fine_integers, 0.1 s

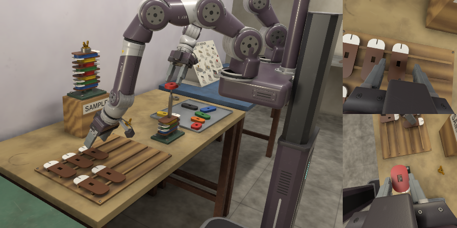R 354 114 1030, -1 54 -84, 100 1 0, 41. L 456 452 852, 53 -1 -85, -1 -100 0, 65. Base. Camera -276 1169 1347, 48 -80 -35, -84 -53 7
35400,11385,103030,-18919,-19003,-5504,4069,45567,45238,85171,30122,-75,8704,6482,0,0,0

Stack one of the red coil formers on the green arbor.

35464,11269,101749,-18927,-18993,-5507,3076,45598,45253,84540,30120,-71,8701,6482,2,0,-4
